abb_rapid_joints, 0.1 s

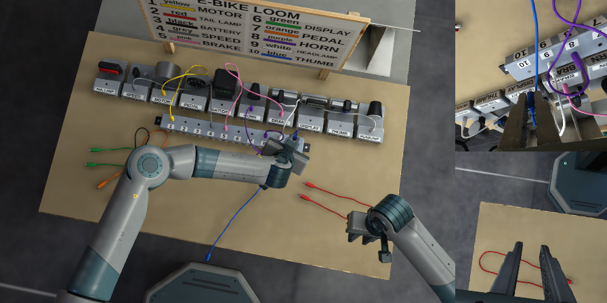R joints 77 69 -75 120 96 -102 51, 448 -398 1032, -18 0 -98, 0 100 0, 28. L joints 85 -5 -109 77 49 -60 82, 719 -190 928, 58 -19 -79, 31 95 0, 12. Torso joints 775. Base. Camera 340 -67 2308, 22 5 -98, 19 -98 -1
T_ROB_R: MoveAbsJ [77.5,69.5,-74.7,120.1,95.5,-101.9,51.0], vmax, fine, tool0;
T_ROB_R: g_MoveTo 27.7;
T_ROB_L: MoveAbsJ [85.4,-4.7,-108.8,77.3,49.5,-59.7,82.4], vmax, fine, tool0;
T_ROB_L: g_MoveTo 11.6;
Set_torso [774.9];
Set_base [0.0,0.0,0.0];

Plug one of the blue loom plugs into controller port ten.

T_ROB_R: MoveAbsJ [77.3,69.5,-74.7,120.0,95.4,-101.7,50.9], vmax, fine, tool0;
T_ROB_L: MoveAbsJ [81.6,-5.7,-110.1,73.4,46.0,-57.2,82.5], vmax, fine, tool0;
T_ROB_L: g_MoveTo 0.0;
Set_torso [776.3];
Set_base [-0.2,0.1,0.0];
